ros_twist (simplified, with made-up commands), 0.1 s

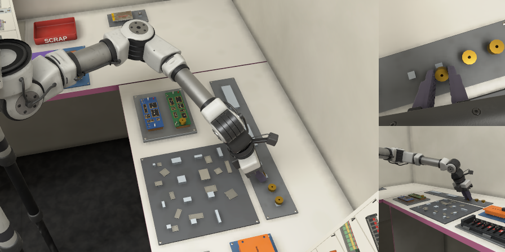R 812 -204 19, 44 -13 -89, -17 -98 6, 20. Base. Camera 389 -861 1018, 21 65 -73, 95 -31 0

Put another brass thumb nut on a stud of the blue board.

twist: {linear: {x: -0.001, y: 0.000, z: 0.029}, angular: {x: 0.00, y: 0.00, z: 0.00}}
gripper: {position: 0.000}
cmd_vel: {linear: {x: 0.000, y: 0.000}, angular: {z: 0.00}}
